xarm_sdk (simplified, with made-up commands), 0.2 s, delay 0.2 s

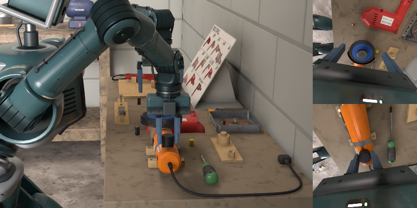R 390 -60 893, 1 0 -100, 100 5 1, 33. L 374 186 968, 0 0 -100, 100 8 0, 110. Base. Camera 337 -1363 1367, 2 96 -28, 100 -1 1
right.set_servo_cartesian([390.1, -59.9, 893.1, 179.4, 0.0, 92.8])
right.set_gripper_position(259)
left.set_servo_cartesian([373.5, 186.3, 968.3, 179.8, 0.0, 94.7])
left.set_gripper_position(849)
base.move(0.0, 0.0, 0.0)

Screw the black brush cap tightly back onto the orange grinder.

right.set_servo_cartesian([389.6, -61.1, 898.1, 179.4, -0.1, 92.4])
right.set_gripper_position(665)
left.set_servo_cartesian([373.4, 186.1, 968.3, 179.8, -0.1, 94.7])
